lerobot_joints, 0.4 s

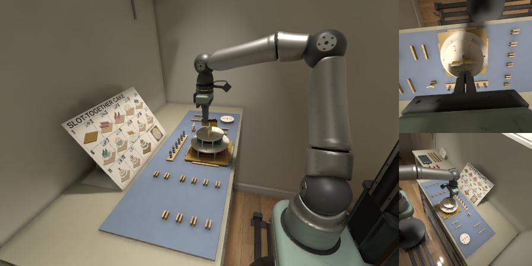R joints 90 29 75 98 -28 76 -9, 424 -268 174, 0 0 -100, 2 100 0, 3. Torso joints 421. Base. Camera 275 419 518, 22 -84 -50, -97 -23 -3
{"j1.pos": 90.5, "j2.pos": 28.5, "j3.pos": 75.2, "j4.pos": 97.6, "j5.pos": -28.2, "j6.pos": 76.4, "j7.pos": -8.7, "grip.pos": 3, "t1.pos": 420.7, "forward.pos": 0.0, "left.pos": 0.0, "turn_left.pos": 0.0}

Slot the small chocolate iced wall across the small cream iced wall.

{"j1.pos": 90.7, "j2.pos": 28.5, "j3.pos": 75.1, "j4.pos": 98.2, "j5.pos": -28.2, "j6.pos": 75.8, "j7.pos": -8.7, "grip.pos": 0, "t1.pos": 420.7, "forward.pos": 0.0, "left.pos": 0.0, "turn_left.pos": 0.0}
